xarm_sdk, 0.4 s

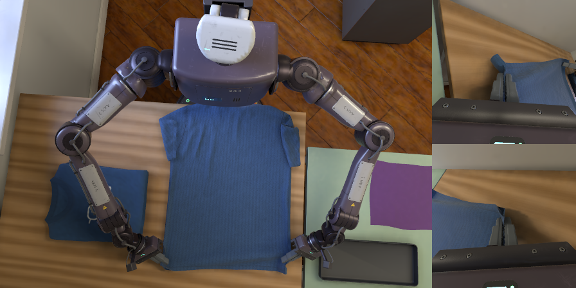R 694 -183 836, 51 62 -60, 49 -78 -38, 3. L 668 262 834, 56 -66 -50, -35 -74 58, 3. Base. Camera 430 -15 2074, -14 0 -99, -5 100 1
right.set_servo_cartesian([693.7, -182.9, 836.4, -147.5, -44.3, 8.1])
right.set_gripper_position(21)
left.set_servo_cartesian([668.5, 261.6, 834.2, 131.1, -40.0, 11.1])
left.set_gripper_position(23)
base.move(0.0, 0.0, 0.0)

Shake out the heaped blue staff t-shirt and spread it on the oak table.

right.set_servo_cartesian([694.1, -183.1, 837.0, -147.6, -44.4, 8.1])
right.set_gripper_position(1)
left.set_servo_cartesian([667.0, 261.9, 834.3, 131.2, -40.0, 11.1])
left.set_gripper_position(209)
base.move(-0.2, 0.0, 0.0)
